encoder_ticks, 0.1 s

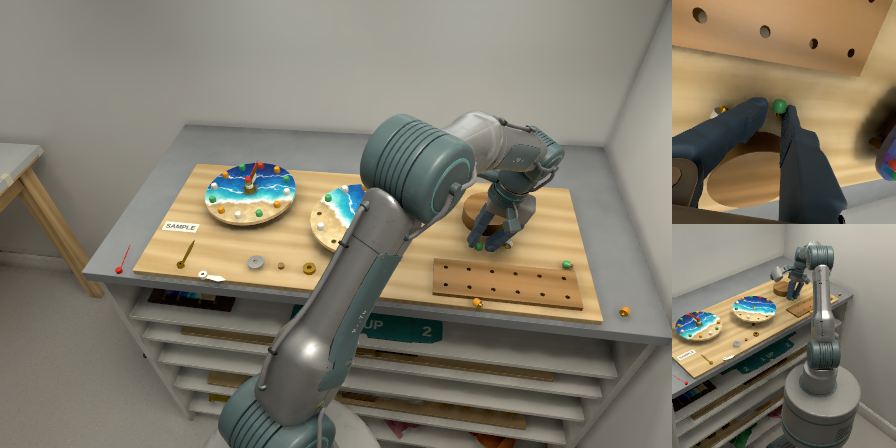R joints 35 36 86 14 67 -36, 537 -282 28, 2 26 -97, 9 96 26, 22. Torso joints 49. Base. Camera -201 -171 789, 68 19 -71, 21 -98 -5
2441,2453,3027,2208,2808,1638,22,49,0,0,2048

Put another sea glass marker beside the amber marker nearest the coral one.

2442,2447,3020,2206,2822,1638,23,49,0,0,2048
